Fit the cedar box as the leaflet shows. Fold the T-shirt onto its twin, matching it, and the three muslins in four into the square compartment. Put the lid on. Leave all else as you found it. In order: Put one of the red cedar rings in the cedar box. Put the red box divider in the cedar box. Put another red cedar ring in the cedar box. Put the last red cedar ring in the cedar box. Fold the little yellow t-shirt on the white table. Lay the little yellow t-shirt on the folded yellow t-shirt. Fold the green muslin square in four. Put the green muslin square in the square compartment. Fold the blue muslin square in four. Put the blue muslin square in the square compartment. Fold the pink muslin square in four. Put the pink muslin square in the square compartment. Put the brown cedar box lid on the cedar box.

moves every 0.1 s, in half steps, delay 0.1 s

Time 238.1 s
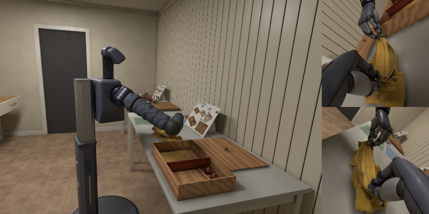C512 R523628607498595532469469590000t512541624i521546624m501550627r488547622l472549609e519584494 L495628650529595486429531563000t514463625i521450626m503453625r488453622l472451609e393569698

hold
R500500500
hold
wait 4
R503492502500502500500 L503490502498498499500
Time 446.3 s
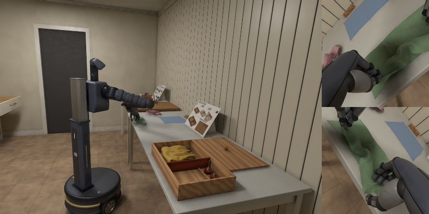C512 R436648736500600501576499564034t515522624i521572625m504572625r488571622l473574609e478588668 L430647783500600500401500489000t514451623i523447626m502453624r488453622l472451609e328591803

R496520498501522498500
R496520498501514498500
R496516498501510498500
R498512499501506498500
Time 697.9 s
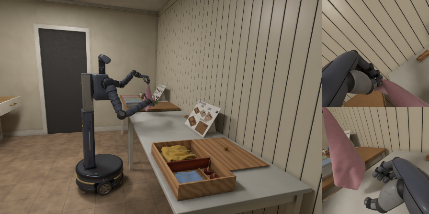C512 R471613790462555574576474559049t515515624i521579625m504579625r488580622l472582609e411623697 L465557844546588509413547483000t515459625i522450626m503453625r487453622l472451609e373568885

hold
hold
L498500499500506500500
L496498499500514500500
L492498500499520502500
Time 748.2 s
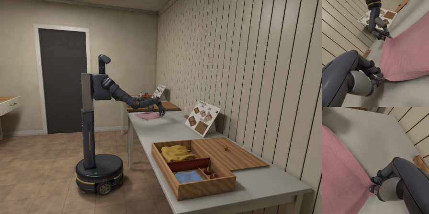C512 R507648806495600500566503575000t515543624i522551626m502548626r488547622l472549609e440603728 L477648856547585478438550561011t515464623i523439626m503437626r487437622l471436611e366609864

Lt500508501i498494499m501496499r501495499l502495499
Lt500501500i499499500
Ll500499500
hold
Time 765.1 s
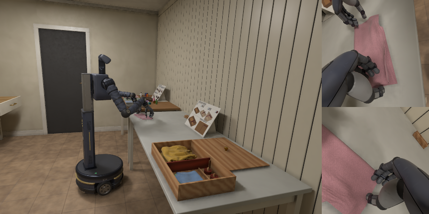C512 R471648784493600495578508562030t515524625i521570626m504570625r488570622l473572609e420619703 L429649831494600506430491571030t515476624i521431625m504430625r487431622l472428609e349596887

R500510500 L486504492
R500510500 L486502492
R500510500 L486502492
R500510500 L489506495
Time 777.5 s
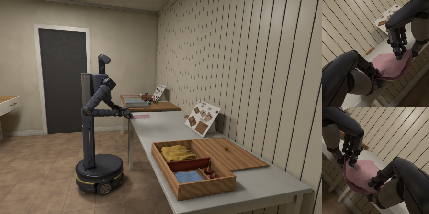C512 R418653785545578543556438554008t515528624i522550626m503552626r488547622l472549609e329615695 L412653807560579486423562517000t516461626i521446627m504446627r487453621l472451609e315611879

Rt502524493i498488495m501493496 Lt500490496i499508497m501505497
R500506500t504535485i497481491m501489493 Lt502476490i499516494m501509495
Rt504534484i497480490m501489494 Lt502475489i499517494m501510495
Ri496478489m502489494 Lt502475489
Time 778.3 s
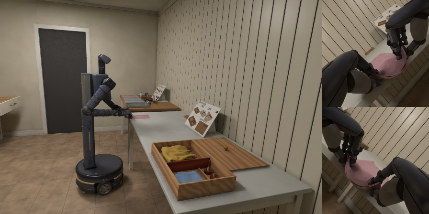C512 R418653785545578543557438554000t514538623i522550626m508551626r488547622l472549609e329615695 L412653806560579486423562517000t512457624i516445627m504447627r487453621l472451609e315611879

Lt505476490i503518493m501510495
Rm498487494 Lt504474489i500519493
Lt504473488
Rt506532484 Lt505473488i501520492m501511495
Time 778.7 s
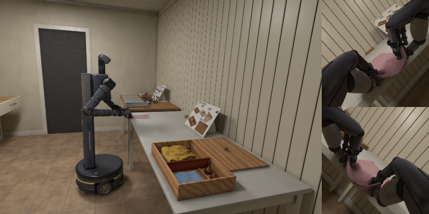C512 R418653785545578543557438554000t513538622i521550625m503550626r488547622l472549609e329615695 L412653806560579486423562517000t513457625i518445627m504447627r487453621l472451609e315611879

Rm503487494 Lt506472487i502521492
Rt507532484 Lt506471487
Lt505474489i501520493
Rm502487493 Lt504473487
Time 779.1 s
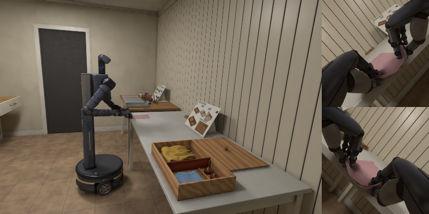C512 R418653785545578543557438554000t513539623i521549625m503550626r488547622l472549609e329615695 L412653807560579487423562517000t515457625i523447627m504447627r487453621l472451609e315611879

Lt503471487i495519492
Lt504470486m500512494
Lt504469486
R502502501 L504500501t504468485i494518492
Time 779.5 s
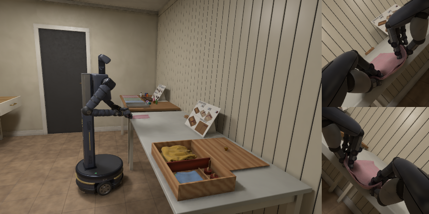C512 R418653785545578543557438554000t513539623i521549625m504550626r488547622l472549609e329615695 L412653806560579486423562517000t514458625i525449626m503447627r487453621l472451609e315611879

R506494502497498503500 L505492504501498502500t505466484i494519492m502512494
R509482505496498505500 L509480505501498504500t506466483i495520491m502512494
R512468503496498505500 L513468506501498504500t505470486i497519492m502511494
R512462503495498505500 L513462506500498506500t505472488i497518493
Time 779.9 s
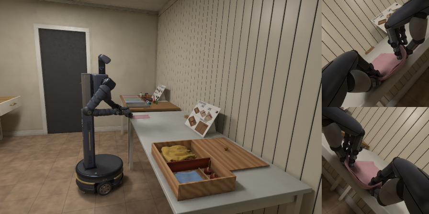C512 R419650785543580542558440556000t513539623i521549625m504550626r488547622l472549609e330616694 L413650807558580487421560517000t512457625i522448626m502447627r487453621l472451609e317611880

R513458506495498505500 L513460504502496507500m503511495
R520454510495496505500 L515456506502496507500t505480493i499514495m502509496
R525452513494494507500 L518452509502496509500
R529450516494492507500e572540504 L523450513502496509500
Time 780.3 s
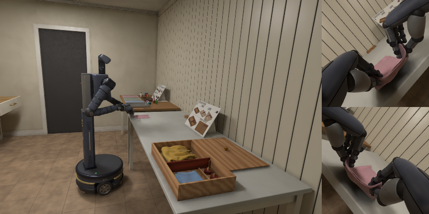C512 R423641787538584539558445560000t513539623i521549625m504550626r488547622l472549609e334619696 L415641809554584490418555515000t513457625i524448626m504447627r487453621l472451609e322608883

R531448517492492506500e599544495 L527448514502496509500
R532448517492492506500e620542494 L527448516502494509500t504478492i496515494m501511495
R534448518494492507500e623534506 L527448516501494511500
R532448517492492506500e611528525 L527446516501494511500
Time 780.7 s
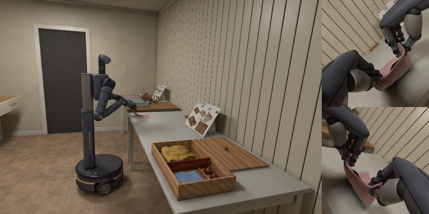C512 R430628791531588536557452567000t513539623i521549625m504550626r488547622l472549609e362630696 L422628812547588493413548512000t512457625i522447626m503447628r487453621l472451609e333602887

R532448517492490506500e600522543 L527446516502494509500
R530448519492490506500e598516551 L525448515502494509500
R530448519492492506500e596508556 L524446517502494509500
R528446518492490506500e596500558 L523446515501494511500
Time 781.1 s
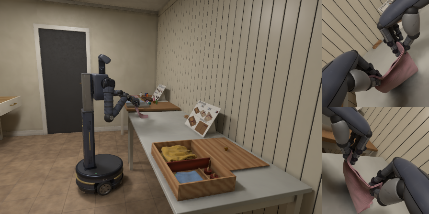C512 R437616795525591533554459574000t513539623i521549625m504550626r488547622l472549609e384633707 L427617816541591496409541509000t512457625i521447626m503447628r487453621l472451609e344595889

R528446518492490506500e595492560 L523446515499492510500
R526446518492490506500e596484556 L521444514500492508500
R524444519492490506500e608470539 L519444514502492509500
R524444517493490504500e607460534 L517444513501492511500
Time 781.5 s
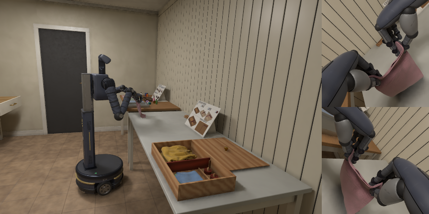C512 R442604799518594529549466580000t513539623i521549625m504550626r488547622l472549609e406629719 L431604819535594498406535503000t512457625i521447626m503447628r487453621l472451609e353587890

R522442517493488504500e589458544 L517442513499492510500e541456501
R520442516492488506500e577454551 L515442513499490510500e540454499
R520442518492488506500e582442534 L513442512502490509500
R520442518493488504500e581436523 L513442512502490509500
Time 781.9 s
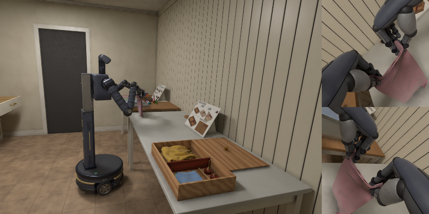C512 R446593802513596525544472585000t513539623i521549625m504549626r488547622l472549609e420622726 L434593822528596500404528497000t512457625i521447626m503447628r487453621l472451609e360580890

R520444516493490504500e577430515 L513442512499490510500
R517452515493492504500e565434504 L512452510500492508500
R512466510495494503500e548446493 L508466508500494506500
R507480506498496501500e526470491 L503480505
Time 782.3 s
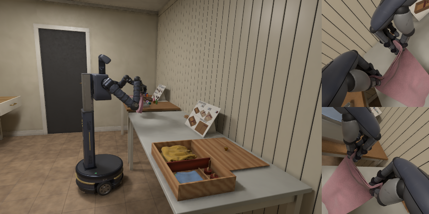C512 R451581806508598519538479590000t513539623i521549625m504549626r488547622l472549609e440604729 L437581825521598502403521491000t512457625i521447627m503447628r487453621l472451609e368570888

R501492502500498500500
hold
hold
hold
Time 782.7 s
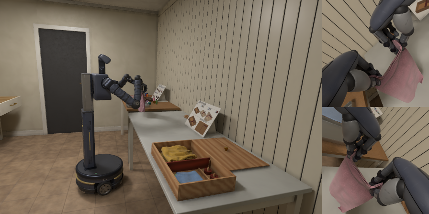C512 R451580806508598519537479590000t513539623i521549625m504549626r488547622l472549609e441603729 L437580825521598502403521490000t512457625i521447627m503447628r487453621l472451609e368569888

hold
hold
hold
hold
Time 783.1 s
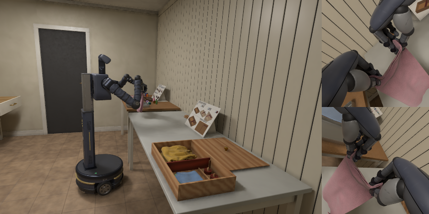C512 R451580806508598519537479590000t513539623i521549625m504549626r488547622l472549609e440603729 L437580825521598502403521490000t512457625i521447627m503447628r487453621l472451609e368569888

hold
hold
hold
hold
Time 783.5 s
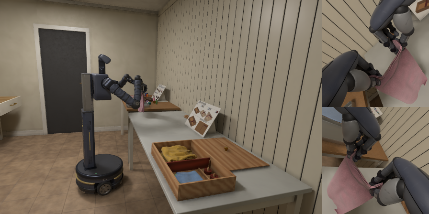C512 R451580806508598519537479590000t513539623i521549625m504549626r488547622l472549609e440603729 L437580825521598502403521490000t512457625i521447627m503447628r487453621l472451609e368569888

hold
hold
hold
hold
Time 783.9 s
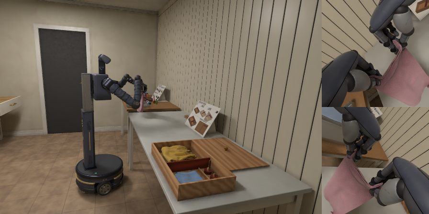C512 R451580806508598519537479590000t513539623i521549625m504549626r488547622l472549609e440603729 L437580825521598502403521490000t512457625i521447627m503447628r487453621l472451609e368569888

B500500501
B499500504
B498500511
B497500520
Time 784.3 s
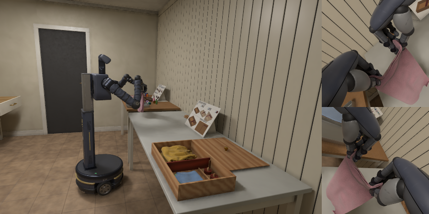C512 R451580807508598520537479591000t513539623i521549625m504549626r488547622l472549609e440603729 L436581825521598502403521490000t512457625i521447627m503447628r487453621l472451609e368569888

L498498501 B495500528
B494500534
R497500501 B493500540
B491500547
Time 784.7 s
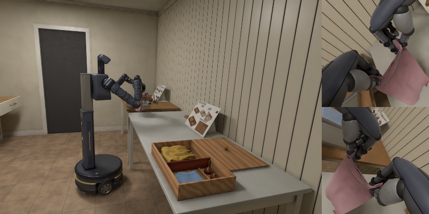C512 R444580816506598520528479594000t513539623i521549625m504549626r488547622l472549609e441603737 L428580833520598504404521481000t512457625i521447627m503447628r487453621l472451609e356569890

L499500502 B490500553
B490499559
R497498501 B489499564
B487499568
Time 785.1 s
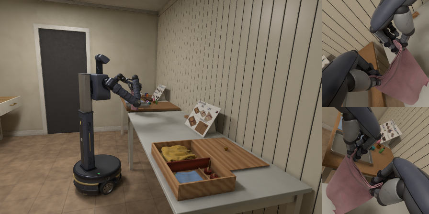C512 R430580832502598521512479597000t513539623i521549625m504549626r488547622l472549609e441603752 L411580846520598507409521465000t513457625i521446627m503447628r487453621l472451609e332569890

R500500500500498500500 B487499571
L497498498 B487499575
R498498499 B486499578
B485499580
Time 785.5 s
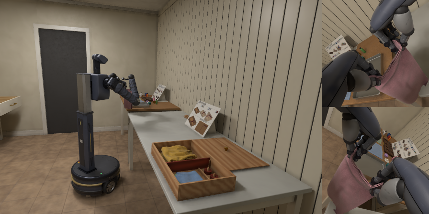C512 R404580850497598521486479597000t513539622i521549625m504549626r488547622l472549609e434603778 L382580860517598512421521443000t513457625i521446627m503447628r487453621l472451609e291569880

B485499581
B485499582
B485499582
B486499581
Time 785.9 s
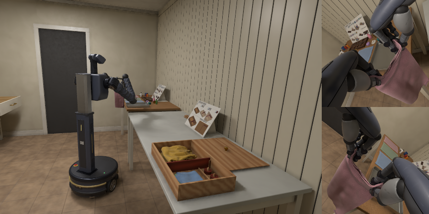C512 R378580860492598519465479591000t513540622i521549625m504549626r488547622l472549609e425603794 L355580865514598515435521427000t513457625i521446627m503447628r487453621l472451609e265569867

B486499579
B486499577
B486499574
B487499570
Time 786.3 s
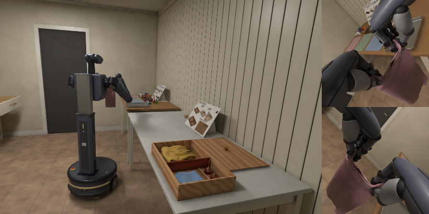C512 R344580865487598517442479579000t513540622i521549625m504549626r488547622l472549609e405603815 L321580863509598519457521412000t513457625i521446627m503447628r487453621l472451609e231569837

B488499566
B489499561
B490499556
R502500500 L502500500 B491499550
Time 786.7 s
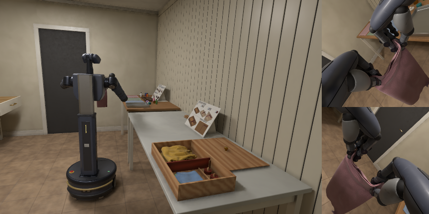C512 R321580862484598514428479566000t513540622i521549625m504549626r488547622l472549609e390603825 L298580855506598520475521405000t513457625i521446627m503448628r487453621l472451609e215569813

B492499544
B493499538
B495499531
R502500502 L502500502 B496499523
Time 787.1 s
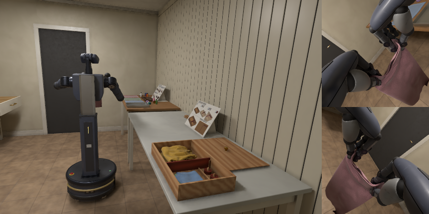C512 R307580858483598512421479557000t513540622i521548625m504550626r488547622l472549609e381603829 L286580849503598521486521403000t513457625i521446627m503448628r487453621l472451609e208569800

B497499516
R504500500500502500500 L504500502 B498499509
hold
B497499500
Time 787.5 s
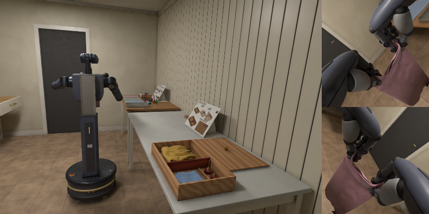C512 R303580857483598512419479555000t513540622i521548625m504550626r488547622l472549609e377603831 L282580847502598521490521403000t513457625i521446627m503448628r487453621l472451609e206569793

B492499500
B486499499
B482499498
B478500496
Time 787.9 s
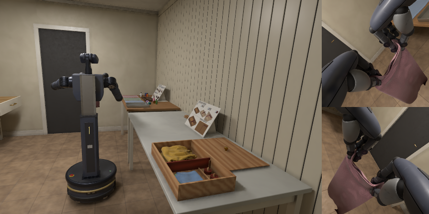C512 R303581853483598511419479554000t513540622i521548625m504550626r488547622l472549609e377603828 L282581843502598521490521403000t513457625i521446627m503448628r487453621l472451609e206569789

B473500496
B469500496
B465500497
B461500496
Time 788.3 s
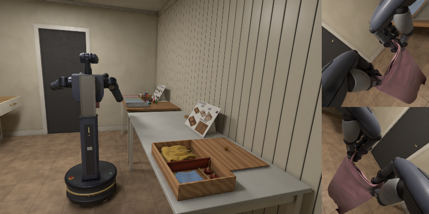C512 R308581839483598511419479554000t513540622i521548625m504550626r488547622l472549609e381603813 L287580829502598521490521403000t513457625i521446627m503448628r487453621l472451609e211569774

B457500496
B453500496
B450500497
B446501497
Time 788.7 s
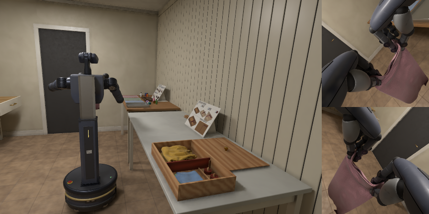C512 R313580822483598511419479554000t513540622i521548625m504550626r488547622l472549609e386603799 L292580812502598521490521403000t513457625i521446627m503448628r487453621l472451609e215569760

B443501497
B441501498
B438501499
R500500500 B435501500
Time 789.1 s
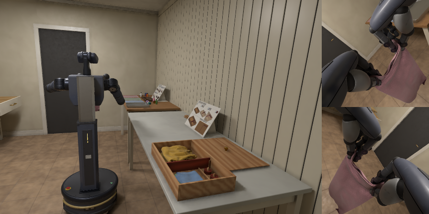C512 R322580794483598512419479555000t513540622i521548625m504550626r488547622l472549609e396603768 L301580784502598521490521403000t513457625i521446627m503448628r487453621l472451609e225569730

B433500501
B432500501
B430500500
B429501499
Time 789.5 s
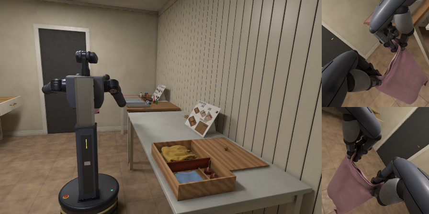C512 R330580765483598512419479555000t513540622i521548625m504550626r488547622l472549609e404603739 L309580755502598521490521403000t513457625i521446627m503448628r487453621l472451609e233569700

L500500498 B428501500
B427500501
B426500502
B426500501
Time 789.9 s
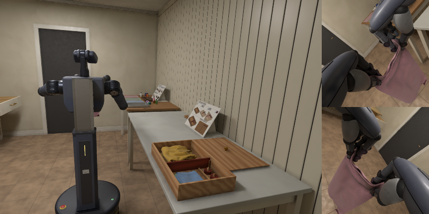C512 R340580733483598512419479555000t513540622i521548625m504550626r488547622l472549609e413603707 L318580723502598521490521403000t513457625i521446627m503448628r487453621l472451609e242569669

B427500500
B427500500
B428500500
B429500500
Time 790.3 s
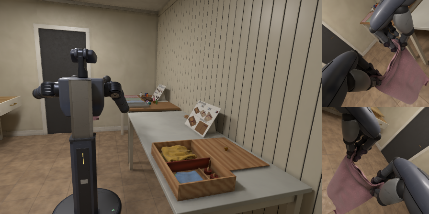C512 R349580702483598512419479555000t513540622i521548625m504550626r488547622l472549609e422603676 L327580692502598521490521403000t513457625i521446627m503448628r487453621l472451609e251569638

B430500500
B431500500
B434500500
B436500500
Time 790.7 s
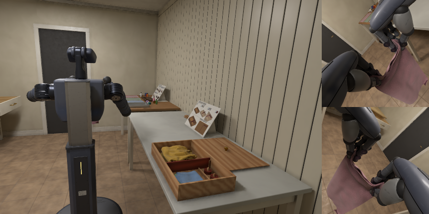C512 R357580672483598512419479555000t513540622i521548625m504550626r488547622l472549609e431603647 L336580662502598521490521403000t513457625i521446627m503448628r487453621l472451609e260569609

B438500500
B441500500
B444500500
B447500500
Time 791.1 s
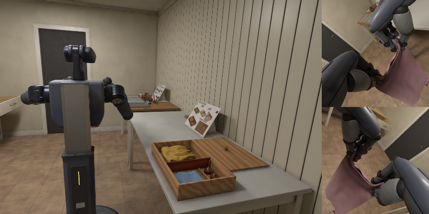C512 R364580650483598512419479555000t513540622i521548625m504550626r488547622l472549609e436603627 L343580640502598521490521403000t513457625i521446627m503448628r487453621l472451609e265569589

B450500500
B454500500
B458500500
B462500500
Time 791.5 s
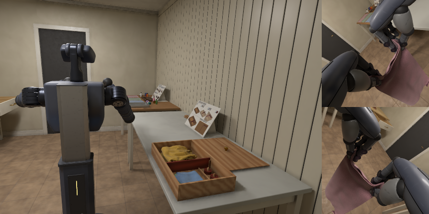C512 R370580629483598512419479555000t513540622i521548625m504550626r488547622l472549609e443603605 L349580619502598521490521403000t513457625i521446627m503448628r487453621l472451609e272569567

B466500500
B470500500
B474500500
B478500500
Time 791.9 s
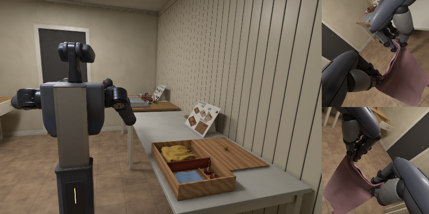C512 R374580615483598512419479555000t513540622i521548625m504550626r488547622l472549609e447603591 L353580605502598521490521403000t513457625i521446627m503448628r487453621l472451609e276569552

B483500500
B488500500
B492500500
hold
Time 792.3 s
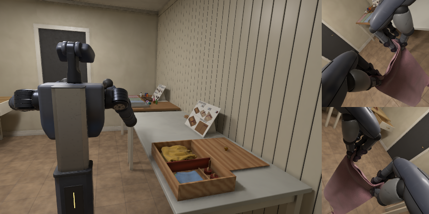C512 R376580608483598512419479555000t513540622i521548625m504550626r488547622l472549609e450603582 L355580598502598521490521403000t513457625i521446627m503448628r487453621l472451609e279569544

B499500497
B499500492
B498500486
B497500479
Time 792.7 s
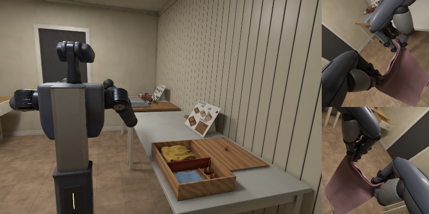C512 R379581608483598512420479557000t513540622i521548625m504550626r488547622l472549609e452603580 L357581599503598521487521403000t513457625i521446627m503448628r487453621l472451609e280569546

B496500473
L502498500 B496500467
R502500500 B495501461
L502500500 B494501456
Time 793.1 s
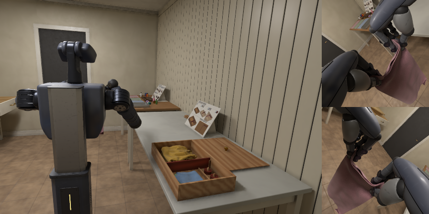C512 R392580607484598514426479564000t513540622i521548625m504550626r488547622l472549609e462603572 L369580600505598520478521405000t513457625i521446627m503448628r487453621l472451609e287569555

B493501451
R504498498 B492501447
B491501442
B491501438
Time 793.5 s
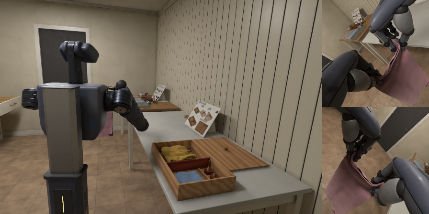C512 R410580603486598516436479574000t513540622i521549625m504550626r488547622l472549609e472603561 L387580599508598519465521409000t513457625i521446627m503448628r487453621l472451609e297569565

L500500500 B491501433
B490501430
L502500499 B490501427
B489501424
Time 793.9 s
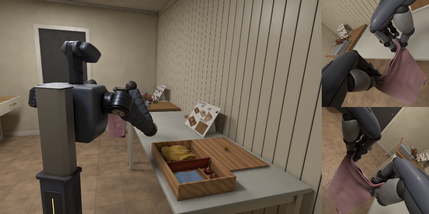C512 R435580593490598518453479586000t513540622i521549625m504549626r488547622l472549609e487603539 L412580594512598517446521418000t513457625i521446627m503448628r487453621l472451609e316569579

B489501422
B489501420
B489501419
B488501417
